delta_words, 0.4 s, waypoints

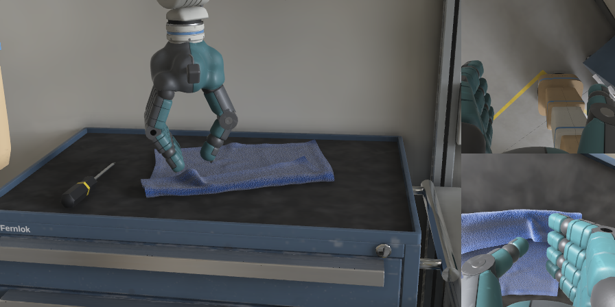R -75 338 1037, 0 100 -1, -99 0 -15, 29, tips 0 -29 181, 43 26 184, 14 26 184, -14 26 184, -43 26 184. L -933 310 862, 0 100 0, 82 0 57, 156, tips 0 97 180, 43 -93 183, 14 -93 183, -14 -93 183, -43 -93 183. Camera 407, -1 32 95, 100 3 0

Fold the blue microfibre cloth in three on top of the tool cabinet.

R right 2 down 35 near 4 tipnear 4 ccw 6 tipleft 1 open 1t500500500i500500500m500500500r500500500l500500500 L right 0
